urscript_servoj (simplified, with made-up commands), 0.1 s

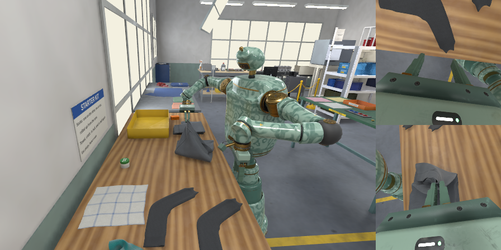R joints 40 92 -53 128 130 -52 -44, 347 -276 1023, 18 65 -74, 97 -26 0, 8. L joints 66 84 -65 122 120 -107 51, 355 398 1021, -1 0 -100, -34 -94 0, 66. Torso joints 378. Base. Camera 812 1012 1518, -32 -88 -36, -94 33 2
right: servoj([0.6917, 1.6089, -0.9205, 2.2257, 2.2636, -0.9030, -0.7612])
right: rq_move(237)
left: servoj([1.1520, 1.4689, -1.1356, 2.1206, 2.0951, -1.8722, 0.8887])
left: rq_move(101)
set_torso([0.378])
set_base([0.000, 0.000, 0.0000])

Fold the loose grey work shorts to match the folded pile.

right: servoj([0.6924, 1.6067, -0.9184, 2.2295, 2.2575, -0.9050, -0.7503])
right: rq_move(246)
left: servoj([1.1502, 1.4696, -1.1361, 2.1147, 2.0940, -1.8682, 0.8802])
set_base([-0.003, -0.012, -0.0002])
